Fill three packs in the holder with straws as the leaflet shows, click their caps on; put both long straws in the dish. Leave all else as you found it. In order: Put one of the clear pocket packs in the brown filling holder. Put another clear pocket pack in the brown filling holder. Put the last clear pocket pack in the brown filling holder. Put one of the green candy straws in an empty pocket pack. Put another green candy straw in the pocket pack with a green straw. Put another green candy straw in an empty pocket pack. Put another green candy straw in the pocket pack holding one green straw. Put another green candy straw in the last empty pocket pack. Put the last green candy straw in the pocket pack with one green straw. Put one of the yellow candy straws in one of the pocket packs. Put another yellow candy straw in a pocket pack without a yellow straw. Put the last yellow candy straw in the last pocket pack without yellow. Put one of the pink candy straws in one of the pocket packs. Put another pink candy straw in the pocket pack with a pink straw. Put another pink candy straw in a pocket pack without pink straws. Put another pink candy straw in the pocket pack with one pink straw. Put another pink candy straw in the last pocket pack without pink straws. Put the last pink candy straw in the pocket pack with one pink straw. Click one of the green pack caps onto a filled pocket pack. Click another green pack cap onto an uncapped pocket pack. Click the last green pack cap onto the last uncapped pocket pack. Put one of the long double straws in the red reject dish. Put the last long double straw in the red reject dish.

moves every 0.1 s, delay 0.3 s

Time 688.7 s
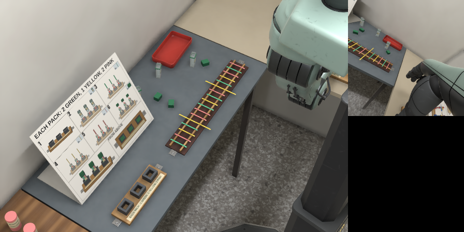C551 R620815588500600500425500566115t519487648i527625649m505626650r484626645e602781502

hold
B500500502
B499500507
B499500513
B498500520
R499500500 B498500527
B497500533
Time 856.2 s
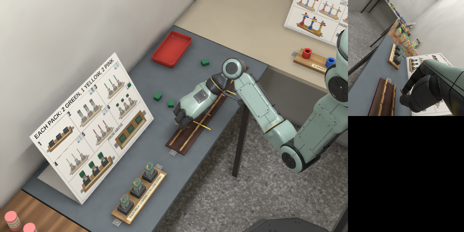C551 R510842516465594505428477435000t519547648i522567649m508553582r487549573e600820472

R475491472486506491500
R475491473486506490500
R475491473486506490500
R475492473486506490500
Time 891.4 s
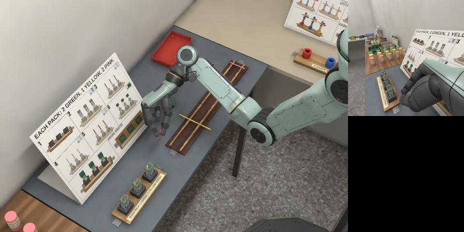C551 R488828497511575435402496480000t519546648i523566650m508553583r486550574e574809489

R495499495
R499500498499501500500
R501500500
R500500500
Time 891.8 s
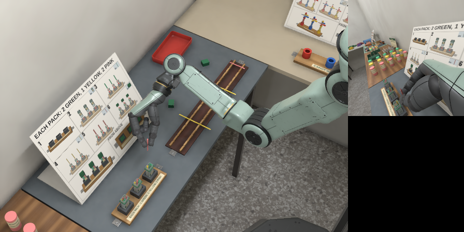C551 R480826486514565426401504485000t519546648i523566650m508553583r486550574e570808487

R500500499
R502501494
R504502489
R505503481
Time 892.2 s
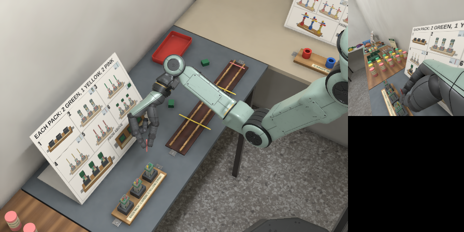C551 R480826486513565425401504486000t519546648i523566650m508553583r486550574e570808487

R506505477
R504510484
R502514493
R501516498
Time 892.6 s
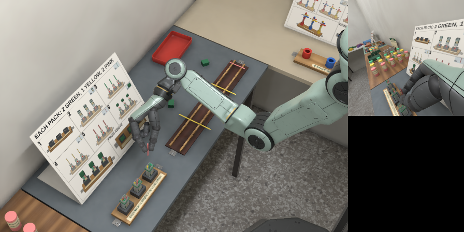C551 R481827481513565425401504486000t519546648i523566650m508553583r486550574e572810483

R500516500
R500514500
R500511500t501502500i500497499
R500506500t500501500i500499500
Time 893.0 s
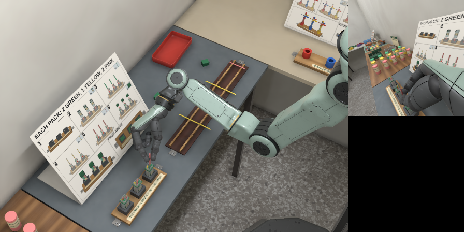C551 R482832476513565425401504486000t519546648i523566650m508553583r486550574e575812480

R500502500t500500499i500501500
R500501500t500500499
Rt500499500i500501500
Rt500498500i500501500
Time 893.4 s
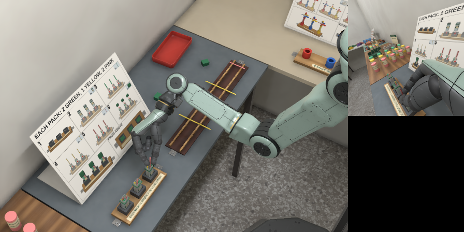C551 R482837476513565425401504486000t519546649i522566651m508553583r486550574e576812480

Rt500497500i500503500
Rt500496500i499505500m500500501r500500501
Ri499504500m500500504r500499503
Rm500499504r500499504
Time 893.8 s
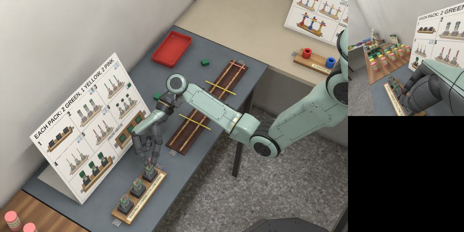C551 R482837476513565425401504486000t519544648i522568651m508553583r486550574e576812480

Rt501499501m500499504r500499504
R500499501m500500503
R501494502t501500500r500500502
R504489505502499501500t500503500i500498500
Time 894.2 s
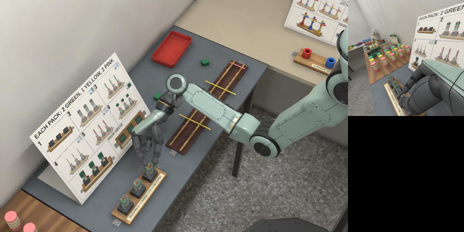C551 R482837476513565425401504486002t518541648i521572651m508552586r486549577e576812480

R512491517506497504500t500505499i500495499m500500499r500500499
R521497530509496507500t500502500i500498500m500500501r500500501
R527501538511495508500r500500501
R530502541512493508500i500501500r500500501
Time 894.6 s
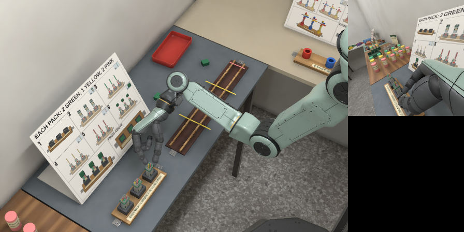C551 R483835477513566426401503486002t519541649i521572651m508552589r486549580e576812480

R530502541513493509500
R530503541513493509500
R531504541513493508500
R531503542513493509500
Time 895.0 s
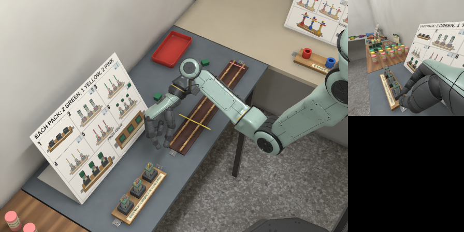C551 R494835493509578438403495478000t519543649i521569650m508552590r486549580e580813484

R531503543513493509500
R531504542514493508500
R531505542514493508500
R531506542513493509500
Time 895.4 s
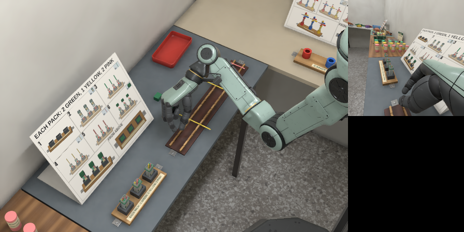C551 R507837513502590456407486467000t519543649i522570650m508552590r486549580e585813488

R531506542513494509500
R531505542514494508500
R531505542514493508500
R531506542513493509500
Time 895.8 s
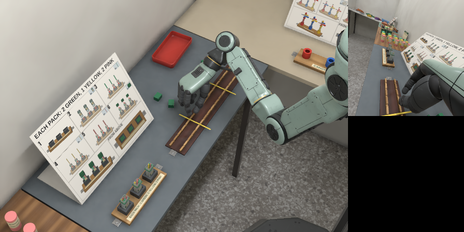C551 R520839532492596474413481455000t519543649i522570650m508552590r486549580e590813493

R531506542513494509500
R531506542514494508500
R531507542514494508500
R530507542514494509500
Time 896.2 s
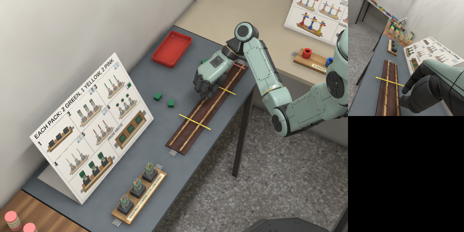C551 R534841551479598492421479443000t519543649i522570650m508552590r486549580e595811499

R530508542514494509500
R531508542514494508500
R531508542513494508500
R531508541513494508500
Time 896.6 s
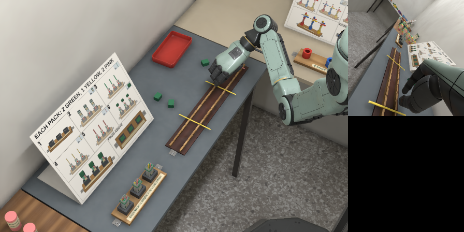C551 R547844571465593509429481432000t519543649i522570650m508552590r486549580e601808507

R529508539513495508500
R525507535512496507500
R517507524508497504500
R509507512504498502500
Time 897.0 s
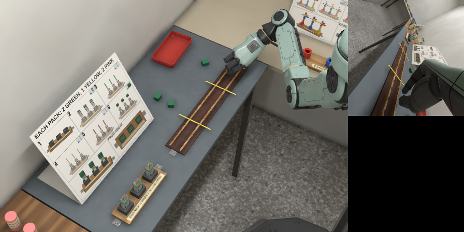C551 R560848590451584523439486422000t519543649i522570650m508552590r486549580e608801518

R503504504
R500501501
R500500500
hold
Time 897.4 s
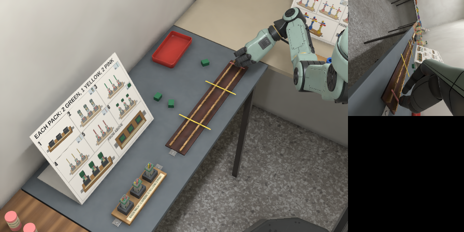C551 R567851601443577529444490417000t519543649i522570650m508552590r486549580e612793528

R500501500
R500505500
R500510499
R500512499
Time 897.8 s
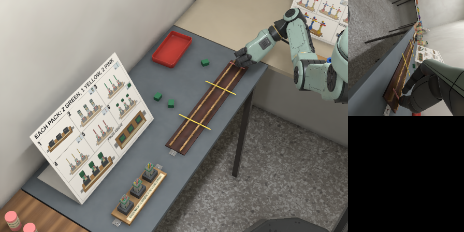C551 R568851602443577530444491417000t519543649i522570650m508552590r486549580e613792528

R500510500t500502500i500499500
R500506500t500503499i500498499m500500499r500500499
R500503499t500504499i500496499m500500497r500500497
R500502499t501504499m500499496r500500496
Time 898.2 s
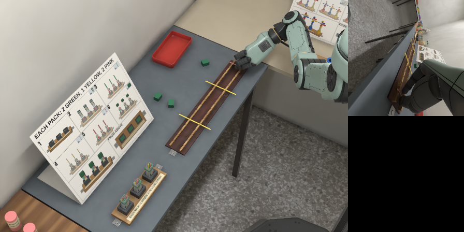C551 R568855602443577530444491418000t519543649i522570650m508552590r486549580e613792529

Ri500498500m500500496r500500496
Rm500500497r500500497
Rm500501497r500501498
Rr500501498
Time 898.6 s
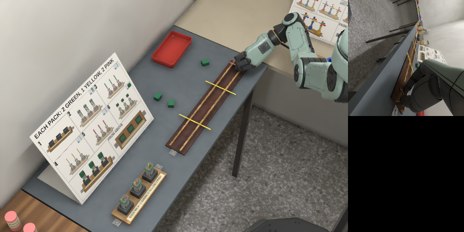C551 R568856602443576530444491418000t518546648i522567650m508552587r486549577e613791529

Ri500498499
hold
hold
R500501500
hold
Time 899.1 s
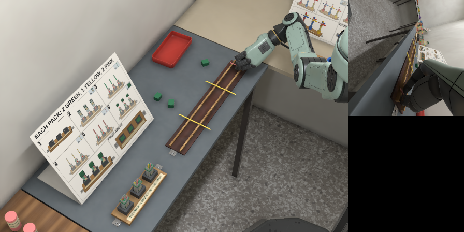C551 R568856602443577530444491418000t518546648i522567650m508553583r486550573e613791529

hold
R500495500499500501500
R501488500497500502500
R501484501496500503500
R500485501496500503500
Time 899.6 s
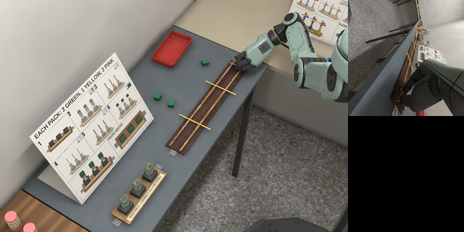C551 R568855602443576530444490418000t519546648i522567649m508553583r486550573e613791529

R500491501497500502500
hold
hold
R495498494498501499500
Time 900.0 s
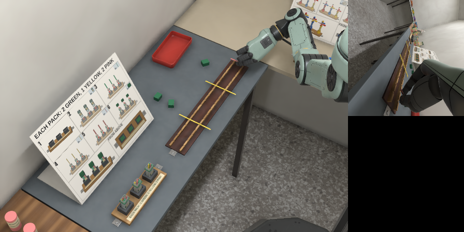C551 R568850602440576526445484418000t519546648i522567649m508553583r486550573e613789531

R490496488496502497500
R484495480494502495500
R479493474492503494500
R474491469490504493500
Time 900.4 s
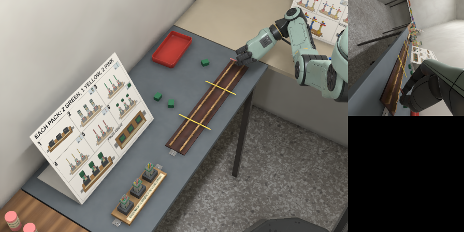C551 R567849600441577524443482419000t519546648i522567649m508553583r486550573e613790531

R470490464488505491500
R467489460487506490500
R466489458487506491500
R466489459486505491500t499502500m500500499
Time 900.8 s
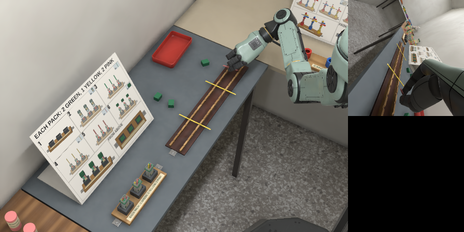C551 R557846588451586517437479425000t519546648i522567649m508553583r486550573e608799520

R466489459486505491500
R466490459486505491500
R467491459486506490500
R467491460486506490500i501497500
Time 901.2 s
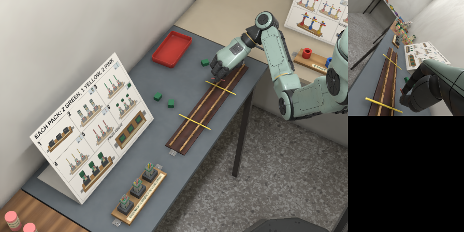C551 R543841569466594503427476436000t518546648i522567649m508553582r486550573e601806509

R466491459486505491500t501502499
R466491459486505491500t501503499
R466492460486506490500t501504499i500497499
R466492460486506490500
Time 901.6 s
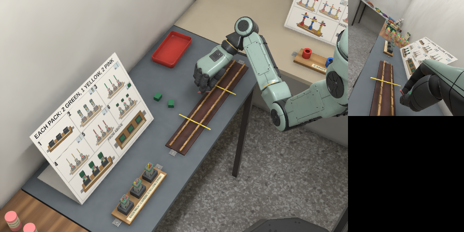C551 R529837550481597485418476448000t518546649i522566650m508553582r486550573e594809502

R467492460486506491500
R467492460486506491500
R467493460486506491500
R466493460487506491500
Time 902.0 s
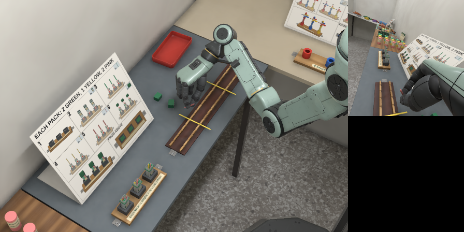C551 R514834531495594467410481460000t518547648i522566650m508553582r486550573e587810497

R467494460487506490500
R467494460486507490500
R467494459486507491500
R468494461487506491500
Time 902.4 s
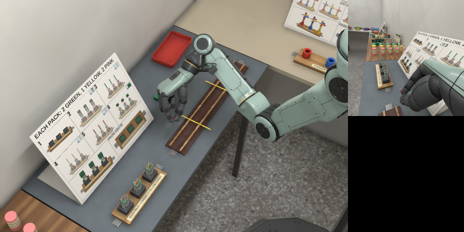C551 R500830512505585448405488471000t518547648i522566650m508553582r486550573e580810493

R471496464488506492500
R476496470490505494500
R484497480493504496500
R491498490497502498500
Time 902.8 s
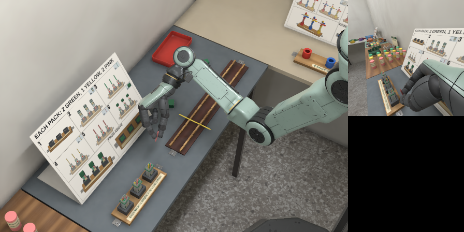C551 R486827494512572432402499482000t518547648i522566650m508553582r486550573e574809489

R497500497499501499500
R499500499
hold
R500500500
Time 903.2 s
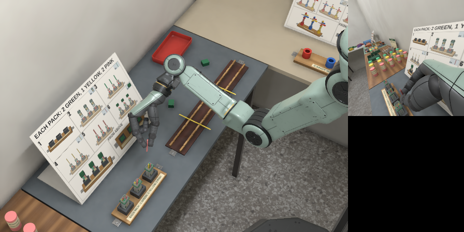C551 R480826486513565425401504485000t518547648i522566650m508553582r486550573e570808487

R501501497
R501501491
R502502483500500499500
R503504476
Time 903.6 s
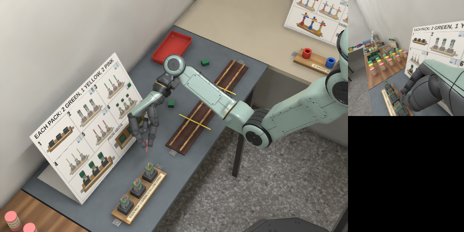C551 R480826485513565425401504486000t518547648i522566650m508553582r486550573e571808486

R502508478499500499500
R501512487
R500515495
R500517499
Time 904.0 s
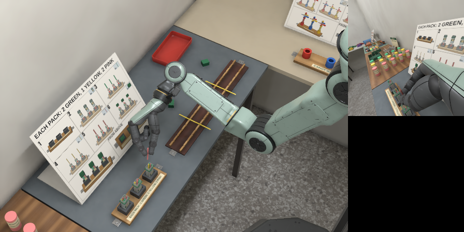C551 R481827477514565425401505486000t518547648i522566650m508553582r486550573e573810482

R500516500
R500513500
R500509500t500501500i500498500
Rt500501500i500499500
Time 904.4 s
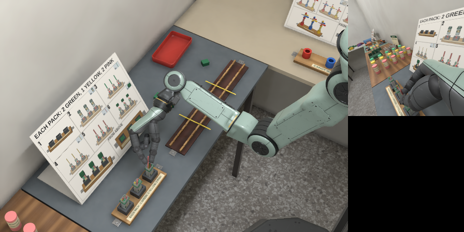C551 R481834475514564425401505486000t518547648i522566650m508553582r486550573e574812480

R500501500t500499500i500501500
hold
Rt500499500i500502500
Rt500499500
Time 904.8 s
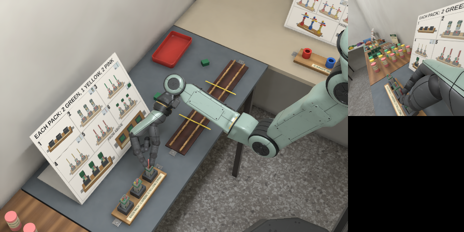C551 R481837475514564425401505486000t518546649i522566650m508553582r486550573e575812480

Rt500496500i499504500
Rt501496500m500500503r500499503
Rm500499504r500499504
Ri500501500m500499504r500499505
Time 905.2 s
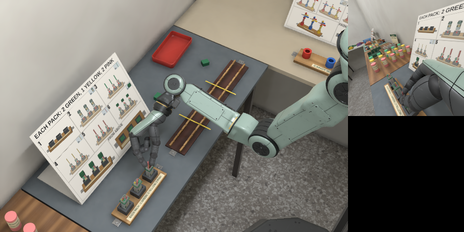C551 R481837475514564425401505486000t518545649i522568650m508553582r486550573e575812480

R501497501t501499500m500500503
R501492502501500500500m500500503r500500502
R503491511504501500500t501497500i500503500r500500501
R506495525508502500500t500494500i499506500r500500501
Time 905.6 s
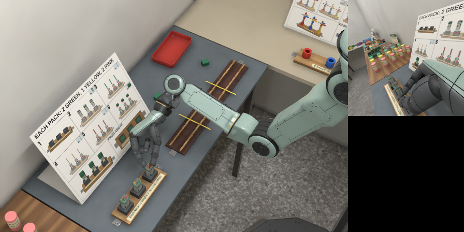C551 R481837475514564425401505486001t518541649i521571650m508552586r487548578e575812480

R509499537511502501500t500491500i499509500
R510502544513502502500m499501501
R511504547514502501500
R511505546515502501500
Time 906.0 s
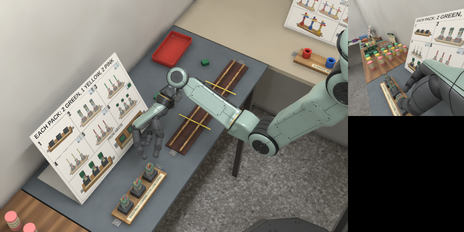C551 R483835483512571430401506488008t519537649i521576650m508552589r487548579e575812481

R511505546515502502500
R511505546515502502500
R511506547515502501500
R511507547515502501500
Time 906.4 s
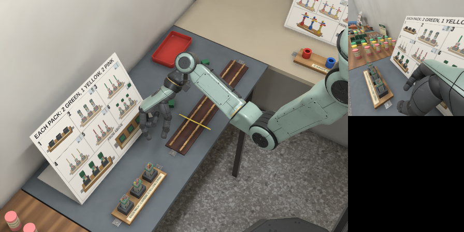C551 R488837504508584446400505493016t519532649i521581650m508553590r487548580e576811486

R511507546515502501500
R511508545515502501500
R511509545515502501500
R511509545515502502500
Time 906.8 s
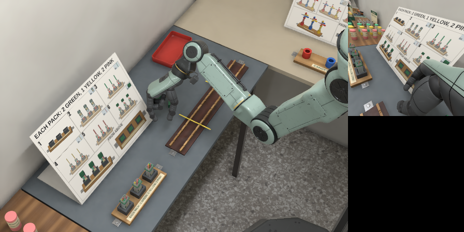C551 R493840526504594466400504497016t519532649i521581650m507553590r487548580e578810491

R510509543515502502500
R510509539514502501500
R507509530511502501500
R504510517506501501500
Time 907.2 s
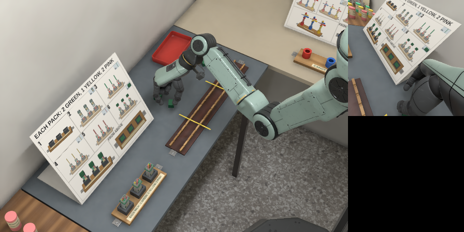C551 R497844547501599487400501501016t519532649i521581650m507553590r487548580e579809494

R501508506503500500500
R500504501
hold
hold
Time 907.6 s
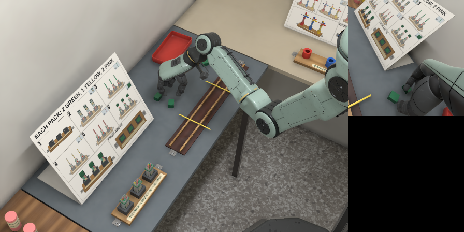C551 R500849559500600499400500503016t519531649i521581650m507553590r487548580e581809496

hold
R500502496
R499505493
R499511491
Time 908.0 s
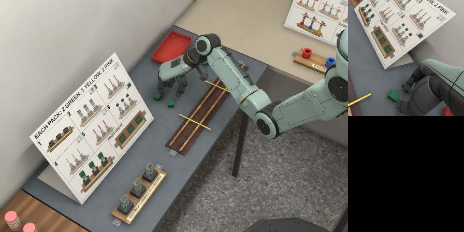C551 R500849559500600500400500503016t519531649i521581650m507553590r487548580e581809496

R499515492
R500515495
R500511499
R500505500
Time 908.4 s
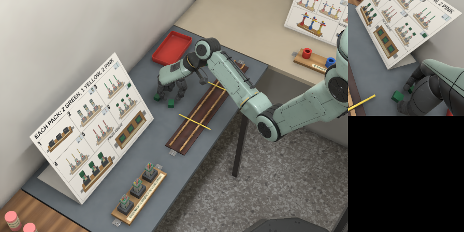C551 R500853556500600500400500503016t519531649i521581650m507553590r487548580e582810494

hold
Rt501503500i500498500
R500500500t500506500i500495500
Ri500495500
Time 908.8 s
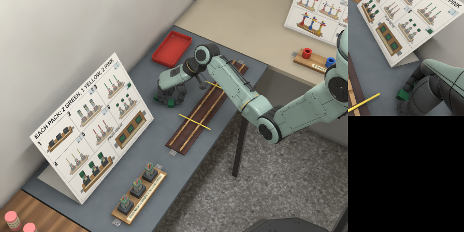C551 R500856555500600500400500503016t519531649i521581650m507553590r487548580e583811492

Rt500505500i500494500
Rt500504500i500494500
Rt500500499i500498500
Rt501504498i501496498m500500499r500500499
Rt501508498i501492497m501499496r500500497
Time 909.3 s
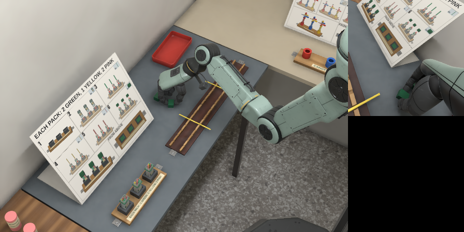C551 R500857555500600500400500503008t519537649i521576650m507553590r487548580e583811492

Rt501511498i501491497r500500496
Rt501510498m500500496r500500496
Rm500500496r500500497
Rm500500496r500500497
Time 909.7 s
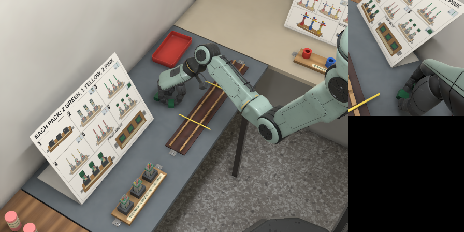C551 R500857555500600500400500503006t520538648i521574650m508553588r487548578e583811492

Rm500500496r500501497
R500499500
R500493500m500500496r500501497
R500486500
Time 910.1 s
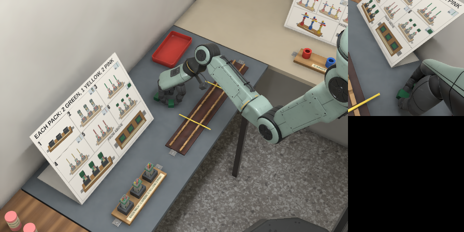C551 R500857555500600500400500503005t520538648i521574650m508553583r487548574e583811492

R500483500m500500497r500501497
R500484500m500501497
R501490500
R500497500m500501499r500501499
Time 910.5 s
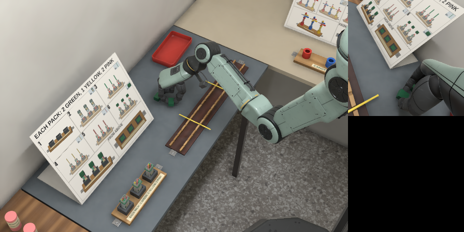C551 R500853555500600500400500503006t520538648i521574650m508553578r486550570e583811492

hold
hold
R498498494500501500500
R496495486500503500500
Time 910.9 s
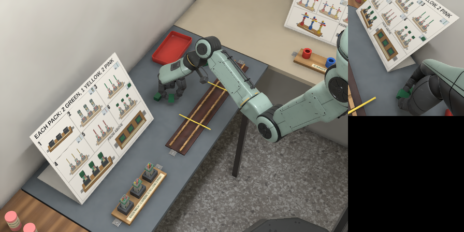C551 R500849555500600500400500503006t520538648i521574650m508554576r486551568e582810493

R492491474500504500500
R488487463500505500500
R486486456500506500500
R484485453500507500500
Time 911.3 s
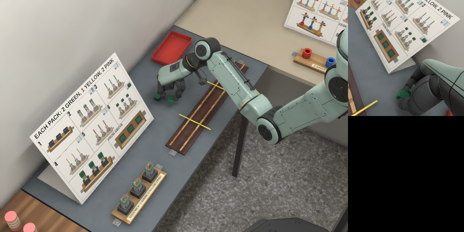C551 R499848552500600500400500505006t520538648i521574650m508554576r486551568e583811491

R484485452500507500500
R484486451500507500500
R484488451499507500500
R484489451499506500500
